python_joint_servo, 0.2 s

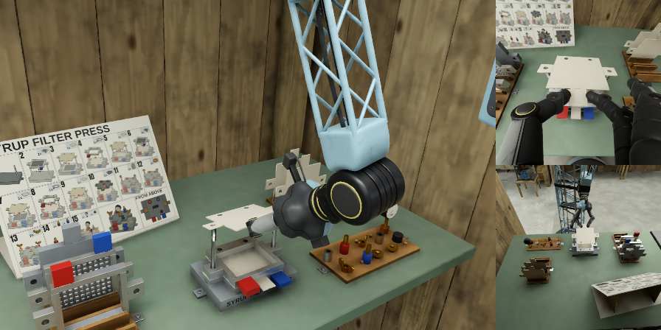R joints -51 71 1 130 24 -70 99, 486 363 1040, 72 29 -63, 38 -92 1, 25, tips 0 -25 175, 30 94 177, 0 23 178, -30 95 176. Torso joints 901. Base. Camera -208 553 1481, 90 -18 -40, -17 -98 6
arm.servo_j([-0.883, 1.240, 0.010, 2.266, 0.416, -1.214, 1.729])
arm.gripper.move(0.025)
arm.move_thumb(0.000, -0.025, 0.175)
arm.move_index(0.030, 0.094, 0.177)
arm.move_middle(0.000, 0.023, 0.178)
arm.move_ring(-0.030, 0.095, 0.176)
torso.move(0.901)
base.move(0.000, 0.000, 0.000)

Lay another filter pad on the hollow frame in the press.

arm.servo_j([-0.883, 1.251, 0.012, 2.263, 0.417, -1.224, 1.731])
arm.gripper.move(0.011)
arm.move_thumb(0.000, -0.007, 0.168)
arm.move_middle(0.000, -0.007, 0.165)
arm.move_ring(-0.030, 0.095, 0.177)
